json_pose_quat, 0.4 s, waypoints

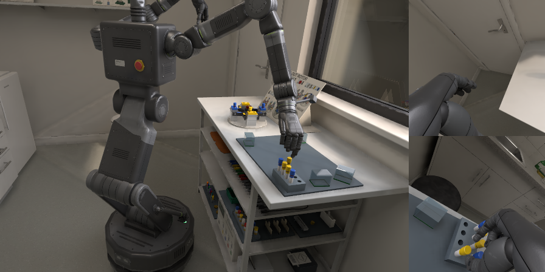R -117 -710 943, 0 1 -100, -87 -49 -1, 14, tips 15 26 124, 15 68 126, 6 43 74, -10 40 66, -21 39 60. L 498 -70 1339, 0 0 -100, -100 0 0, 96, tips 15 12 123, 21 -106 124, 4 -106 125, -13 -107 122, -28 -104 102. Base. Camera -1015 -754 1367, 84 36 -41, 41 -91 4
{"right": {"position": [-0.117, -0.710, 0.943], "rotation": [0.004, -0.863, 0.505, 0.001], "gripper": 0.014, "thumb": [0.015, 0.026, 0.124], "index": [0.015, 0.068, 0.126], "middle": [0.006, 0.043, 0.074], "ring": [-0.010, 0.040, 0.066], "little": [-0.021, 0.039, 0.060]}, "left": {"position": [0.498, -0.070, 1.339], "rotation": [0.000, -0.707, 0.707, -0.002], "gripper": 0.096, "thumb": [0.015, 0.012, 0.123], "index": [0.021, -0.106, 0.124], "middle": [0.004, -0.106, 0.125], "ring": [-0.013, -0.107, 0.122], "little": [-0.028, -0.104, 0.102]}, "base": [0.000, 0.000, 0.000]}

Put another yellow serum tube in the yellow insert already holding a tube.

{"right": {"position": [-0.119, -0.710, 0.936], "rotation": [0.000, -0.861, 0.509, 0.000], "index": [0.015, 0.067, 0.126], "ring": [-0.010, 0.040, 0.065]}, "left": {"position": [0.498, -0.069, 1.339], "rotation": [-0.001, -0.707, 0.707, -0.001]}}
